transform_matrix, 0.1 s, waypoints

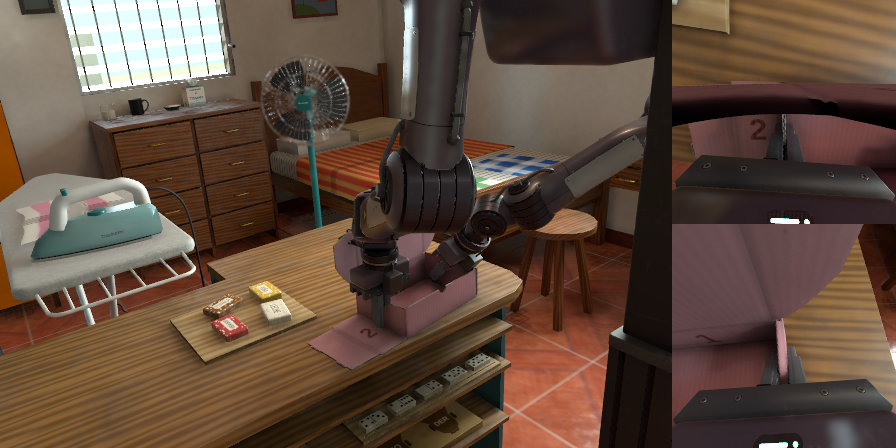R 413 -68 27, 62 8 -78, 12 -99 -1, 10. L 356 134 15, 5 0 -100, 7 -100 0, 3. Base. Camera -380 659 553, 80 -48 -35, -54 -84 -9
right matrix: 0.772 0.123 0.624 0.413 0.091 -0.992 0.083 -0.068 0.629 -0.007 -0.777 0.027; gripper: 0.010
left matrix: 0.996 0.070 0.050 0.356 0.070 -0.998 0.004 0.134 0.050 0.000 -0.999 0.015; gripper: 0.003
base: 0.000 0.000 0.000

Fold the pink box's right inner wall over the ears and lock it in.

right matrix: 0.783 0.127 0.609 0.409 0.098 -0.992 0.080 -0.067 0.614 -0.003 -0.789 0.013; gripper: 0.007
left matrix: 0.997 0.062 0.048 0.353 0.062 -0.998 0.002 0.134 0.048 0.001 -0.999 0.007; gripper: 0.000
